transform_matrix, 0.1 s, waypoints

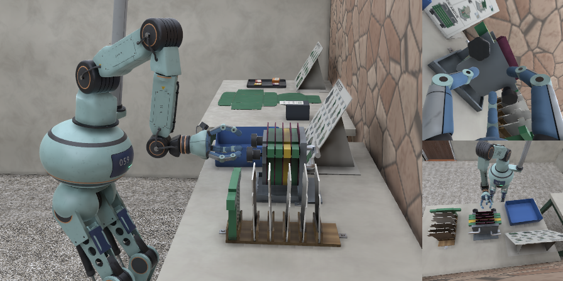R 520 -62 940, 96 28 0, 24 -83 51, 58, tips 0 -36 146, 32 19 147, -32 18 147. Base. Camera 1106 -1694 1429, -37 89 -26, 93 38 -1
matrix: -0.146 0.236 0.961 0.520 0.490 -0.826 0.277 -0.062 0.859 0.512 0.005 0.940; gripper: 0.058; thumb: 0.000 -0.036 0.146; index: 0.032 0.019 0.147; middle: -0.032 0.018 0.147
base: 0.000 0.000 0.000

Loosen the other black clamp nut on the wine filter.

matrix: -0.028 0.274 0.961 0.516 0.082 -0.958 0.275 -0.047 0.996 0.086 0.004 0.940; gripper: 0.057; thumb: 0.000 -0.037 0.146; index: 0.032 0.018 0.146; middle: -0.032 0.018 0.146
